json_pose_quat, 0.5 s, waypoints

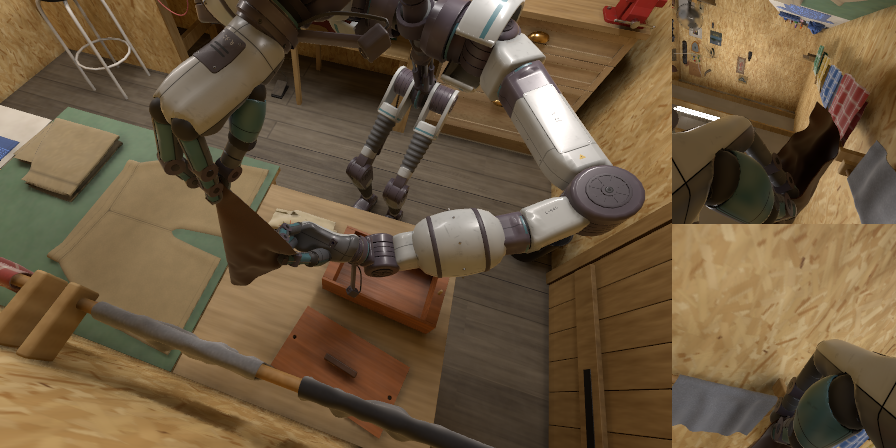R 876 115 1384, 34 -6 -94, 93 -17 34, 0, tips 22 50 153, 31 64 155, 5 58 153. L 841 154 1160, 72 -4 69, 7 100 -1, 0, tips 21 -49 154, 32 -63 155, 4 -58 153. Camera 974 356 1690, -40 -27 -88, -59 81 2
{"right": {"position": [0.876, 0.115, 1.384], "rotation": [0.133, 0.756, 0.631, 0.111], "gripper": 0.000, "thumb": [0.022, 0.050, 0.153], "index": [0.031, 0.064, 0.155], "middle": [0.005, 0.058, 0.153]}, "left": {"position": [0.841, 0.154, 1.160], "rotation": [0.920, 0.010, 0.391, -0.031], "gripper": 0.000, "thumb": [0.021, -0.049, 0.154], "index": [0.032, -0.063, 0.155], "middle": [0.004, -0.058, 0.153]}}

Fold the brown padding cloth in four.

{"right": {"gripper": 0.001, "thumb": [0.026, 0.086, 0.136], "index": [0.028, 0.037, 0.142], "middle": [0.007, 0.050, 0.149]}, "left": {"thumb": [0.026, -0.089, 0.136], "index": [0.028, -0.038, 0.143], "middle": [0.007, -0.048, 0.148]}}
